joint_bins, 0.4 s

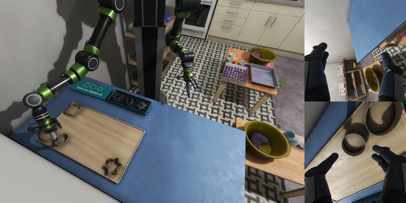R joints 33 45 49 36 -74 116, 676 -530 871, -1 1 -100, -89 -46 0, 82, tips 0 -51 145, 12 49 147, -12 49 147. L joints 9 -35 140 0 -73 -1, 422 273 941, 94 14 -32, -31 -5 -95, 126, tips 0 75 145, 12 -74 147, -12 -74 147. Torso joints 614. Base. Camera 1058 -22 1612, -64 3 -77, 3 100 1

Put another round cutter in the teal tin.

128 131 120 129 132 125 168 128 128 128 128 128 128 128 128 128 128 128 128 128 128 128 255 128 128 128 128 128 128 128 128 128 128 128 128 128
